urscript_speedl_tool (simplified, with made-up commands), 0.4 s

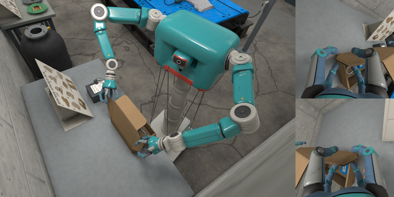R -190 920 654, -7 62 -78, 13 78 61, 47, tips 0 -30 123, 30 0 123, 0 30 123, -30 0 123. L 8 918 375, -73 66 15, -65 -75 14, 48, tips 0 31 123, 30 0 123, 0 -31 123, -31 0 123. Base. Camera 1953, 4 80 60, 100 -5 0

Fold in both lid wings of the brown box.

right: speedl(in_tool([-0.001, 0.003, 0.005, 0.00, 0.00, 0.00]), a=5)
right: rq_move(172)
right: set_thumb([0.000, 0.013, 0.000])
right: set_index([-0.010, 0.000, 0.000])
right: set_middle([0.000, -0.013, 0.000])
right: set_ring([0.008, 0.000, 0.000])
left: speedl(in_tool([-0.002, -0.001, 0.006, 0.00, 0.00, 0.00]), a=5)
left: rq_move(169)
left: set_thumb([0.000, -0.009, -0.001])
left: set_index([-0.008, 0.000, 0.001])
left: set_middle([0.000, 0.013, -0.001])
left: set_ring([0.010, 0.000, -0.001])
set_base([0.000, 0.000, 0.000])
